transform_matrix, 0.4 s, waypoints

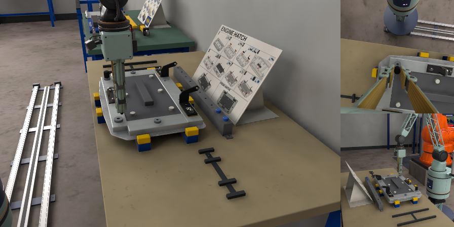R 555 30 122, 0 0 -100, 0 100 0, 21. Camera 468 -842 558, 24 84 -48, 96 -28 0
matrix: -1.000 -0.004 -0.003 0.555 -0.004 1.000 -0.004 0.030 0.003 -0.004 -1.000 0.122; gripper: 0.021

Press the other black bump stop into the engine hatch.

matrix: -1.000 -0.004 -0.002 0.545 -0.004 1.000 -0.002 0.030 0.002 -0.002 -1.000 0.120; gripper: 0.012
